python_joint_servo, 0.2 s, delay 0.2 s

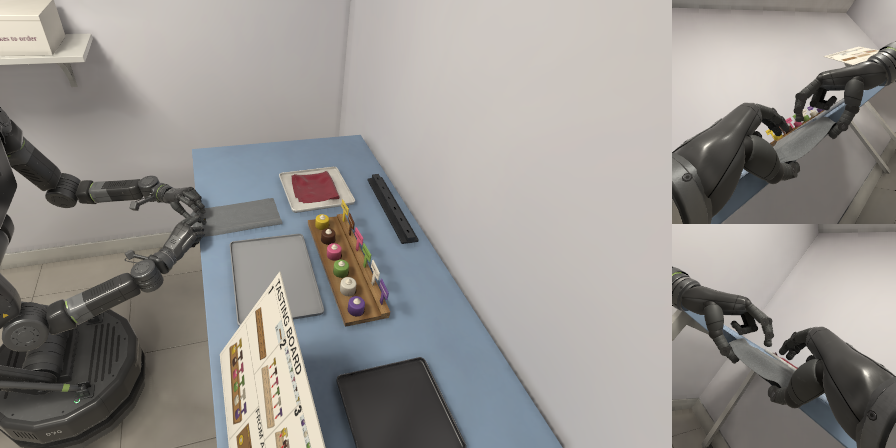R joints 19 12 -16 90 101 -29 -81, 570 -40 821, 60 61 -51, 36 36 86, 52, tips 15 14 124, 23 82 125, 6 81 125, -10 40 66, -21 39 59. L joints 20 13 -18 89 104 -29 -83, 571 40 821, 59 -62 -51, -36 37 -86, 51, tips 15 -15 124, 24 -81 125, 6 -81 125, -10 -40 66, -21 -39 59. Torso joints 233. Base. Camera 634 -1118 1770, 26 71 -66, 96 -29 7
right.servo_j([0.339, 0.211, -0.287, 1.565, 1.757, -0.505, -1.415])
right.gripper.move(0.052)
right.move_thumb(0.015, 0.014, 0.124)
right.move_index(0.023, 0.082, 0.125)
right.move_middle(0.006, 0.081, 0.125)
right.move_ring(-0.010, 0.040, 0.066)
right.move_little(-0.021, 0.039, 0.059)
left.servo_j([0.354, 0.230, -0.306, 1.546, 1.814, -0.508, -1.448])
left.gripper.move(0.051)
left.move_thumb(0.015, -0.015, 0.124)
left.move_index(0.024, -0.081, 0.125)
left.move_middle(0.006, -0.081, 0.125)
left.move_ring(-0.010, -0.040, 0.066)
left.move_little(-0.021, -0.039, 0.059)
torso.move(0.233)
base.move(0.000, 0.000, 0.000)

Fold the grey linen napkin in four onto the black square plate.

right.servo_j([0.331, 0.226, -0.292, 1.590, 1.745, -0.497, -1.387])
right.gripper.move(0.042)
right.move_thumb(0.015, 0.019, 0.124)
right.move_index(0.023, 0.076, 0.125)
right.move_middle(0.006, 0.076, 0.125)
right.move_little(-0.021, 0.039, 0.060)
left.servo_j([0.347, 0.244, -0.309, 1.570, 1.804, -0.500, -1.422])
left.gripper.move(0.041)
left.move_thumb(0.015, -0.020, 0.124)
left.move_index(0.023, -0.075, 0.125)
left.move_middle(0.006, -0.075, 0.125)
left.move_ring(-0.010, -0.040, 0.065)
